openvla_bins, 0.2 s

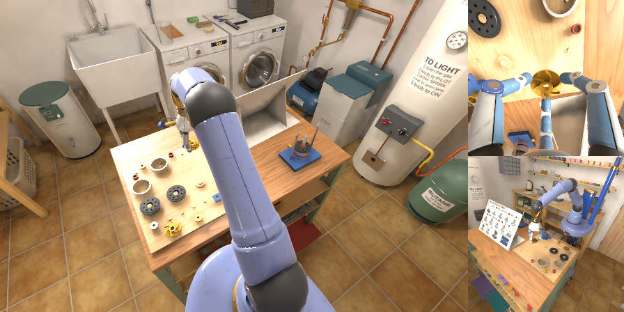R -163 -51 883, -2 66 75, 16 -74 65, 51, tips 0 -34 146, 29 17 146, -29 17 146. Base. Head -29 49. Camera 754, 0 -66 -75

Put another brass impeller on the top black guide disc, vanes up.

157 128 107 128 129 127 65 128 128 128 129 127 128 128 129 128 128 128 128 128 128
